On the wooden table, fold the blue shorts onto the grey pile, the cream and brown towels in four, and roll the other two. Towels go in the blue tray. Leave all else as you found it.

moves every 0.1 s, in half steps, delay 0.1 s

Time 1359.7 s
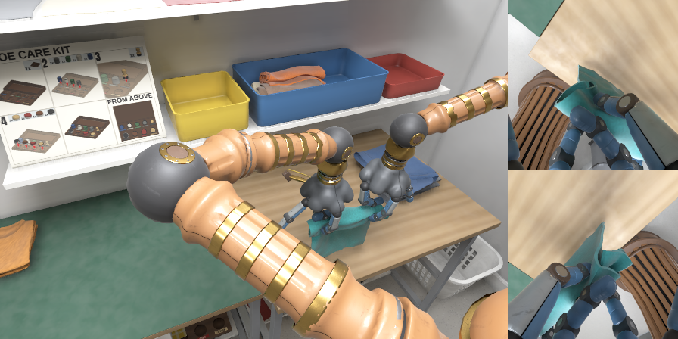C539 R588676417491600503533505406015t500486681i639500661m501520684r522500637e691569422 L550676404505600507467495594013t500514681i640500661m500481683r523500638e475574330

hold
hold
hold
hold
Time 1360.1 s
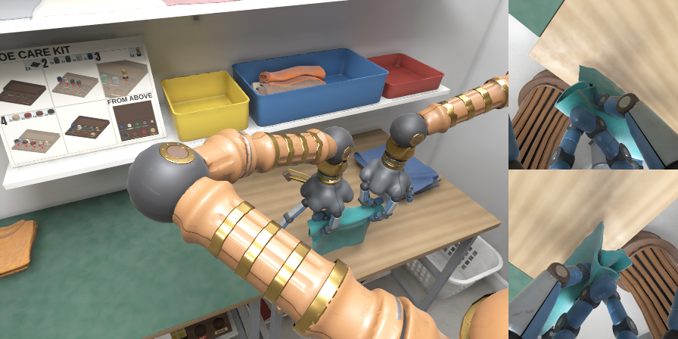C539 R588676417491600503533505406015t500486681i639500661m501520684r522500637e691569422 L550676404505600507467495594013t500514681i640500661m500481683r523500638e475574330

hold
R497506511 L497506511
R493512524503500500500 L493514524503500500500
R491516531 L491516531
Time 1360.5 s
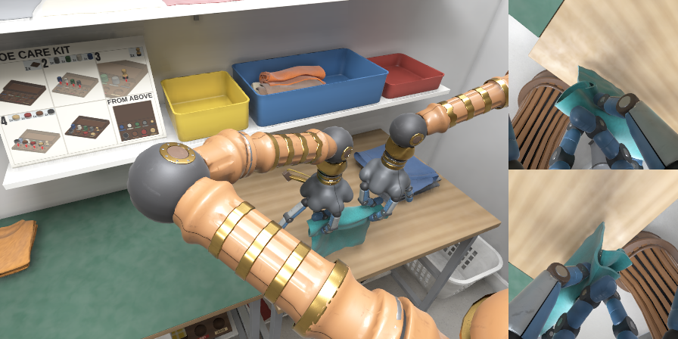C539 R587677418491600503533506406015t500486681i639500661m501520684r522500637e691570422 L550677405505600507467495594013t500514681i640500661m500481683r523500638e475575331

R490516530 L490516530503500500500
R491520528504500501500e487518507 L491518528504500501500
R494522525e486516505 L493522524
R493524524e489518506 L493524524504500501500
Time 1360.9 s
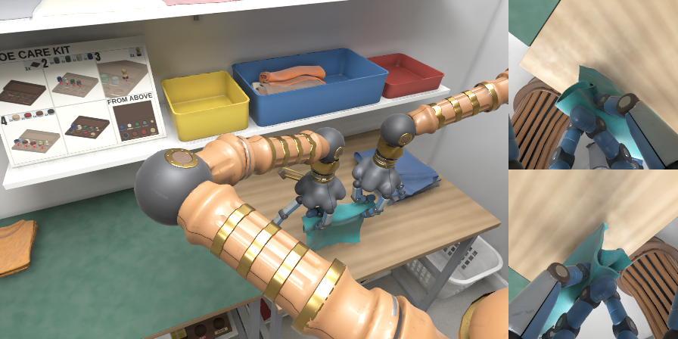C539 R585681425491600505533507406015t500486681i639500661m501520684r522500637e689573423 L548681412504600509467493594013t500514681i640500661m500481683r523500638e476579334

R491524525504500501500e487524507 L491524525504500501500
R491524525e490524507 L491522525504500501500
R491524525504500501500e489522506 L491524525504500501500
R493532527506500503500e487530507 L493532527504500501500
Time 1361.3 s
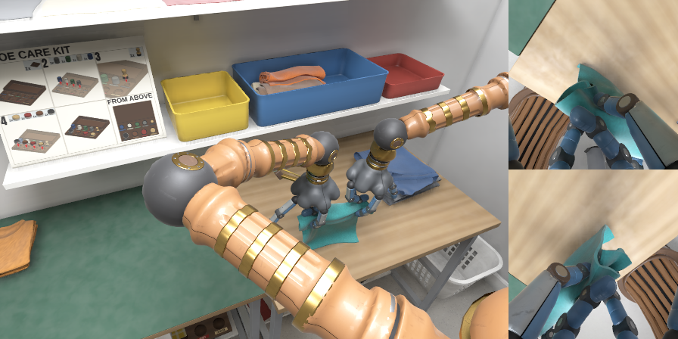C539 R583687431491599506533509406015t500486681i639500661m501520684r522500637e686577425 L545687418504599511467491594013t500514681i640500661m500482683r523500638e477584337

R493538527506500503500e487532507 L493538527506500503500
R491540528504500501500e484534507 L491540528506500503500
R493542530504500501500e482538507 L490542530504500501500
R491542528506500503500e483534505 L490540530507500502500
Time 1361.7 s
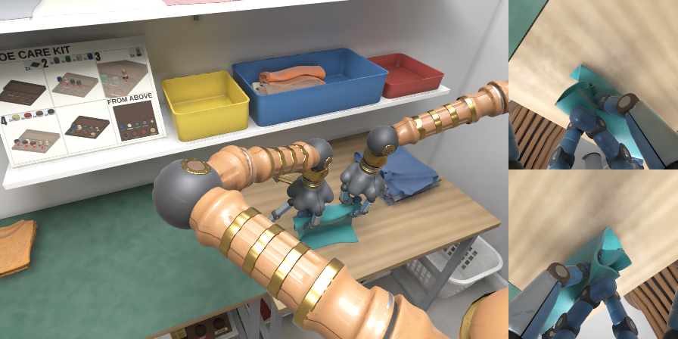C539 R580695438490599509533512406015t500486681i639500661m501520684r522500637e683583426 L543695425502599514467488594013t500514681i640500661m500482683r523500638e479589340

R490540527506500503500 L493540527
R493536524506500503500 L493538524506500503500e513528519
R494536523506500503500 L493536521506500503500e511524514
R494536523507500502500e483532503 L493536521507498502500e510530513
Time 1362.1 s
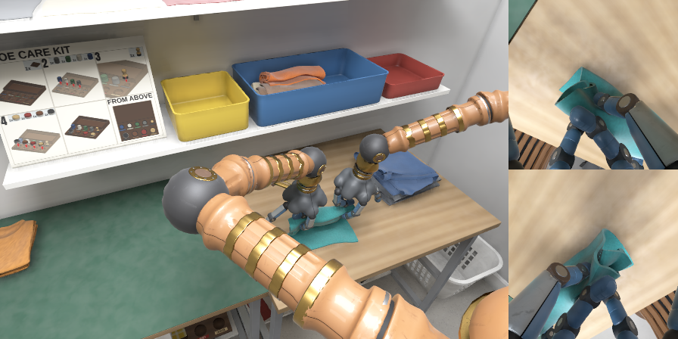C539 R578705445488599512533515407014t500486681i639500661m500520684r522500637e680590427 L541705432501599517468485593013t500514682i640500661m500482683r523500638e480596343

R493536521507500502500e480528503 L494536523
R491534523e482526501 L491534523506500503500
R494538520504500501500 L493538518506500503500
R496530518506500503500 L496528518507500502500
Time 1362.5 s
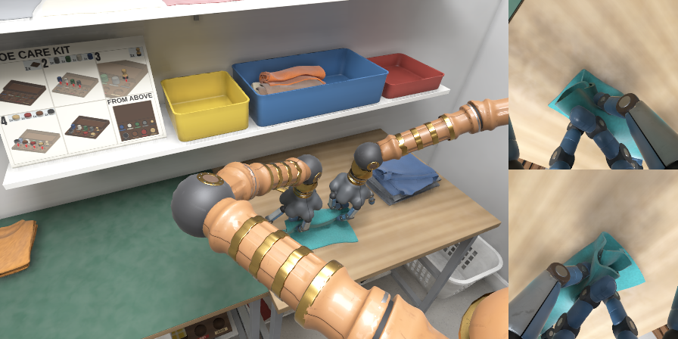C539 R576714450487598516533519408014t500486681i639500661m500520683r522500637e677596427 L539714437500598520467481593013t500514682i640500661m500482683r523500638e482602346

R496524516506500503500 L496524516
R496522513506500503500 L496522516506500503500e514518514
R496520516506500503500 L496520516506500503500
R498520513506502503500 L497518511504500501500
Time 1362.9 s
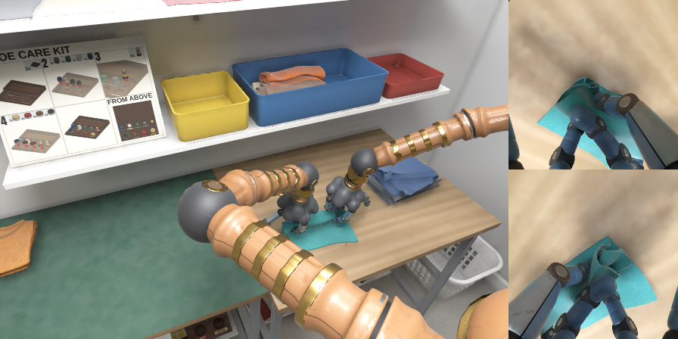C539 R574720455486597519533523408014t500485682i639500661m500520683r522500637e675600427 L537720442499597524468477592013t500514682i640500661m500482683r523500638e484606348

R498516507 L498516507504500501500
R501508504503500500500 L499506504504500501500
hold
R503504500
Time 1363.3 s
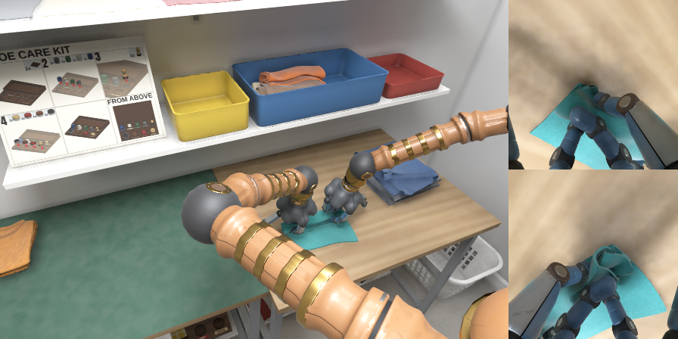C539 R573723457485596522532526409015t500485682i639500661m500519683r522500637e674603427 L537723444498597526468475591013t500515682i640500661m500482683r523500638e485609348

hold
Lt500509500m500493501
hold
Lt500509500
